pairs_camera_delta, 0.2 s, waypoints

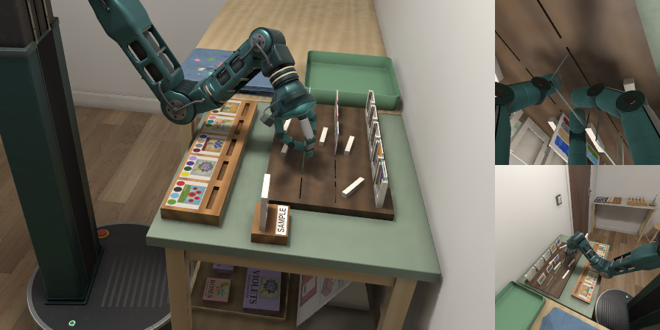R 125 -42 1104, 25 82 51, -36 -41 84, 22, tips 0 -28 153, 2 1 146, -24 14 152. Base. Camera 649, 3 -83 -56

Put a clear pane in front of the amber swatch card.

grip=+1 index index_x=-6 index_y=-4 index_z=-3 middle middle_x=+1 middle_y=+0 middle_z=+0 | base forward=+0 left=+0 turn_left=+0.0
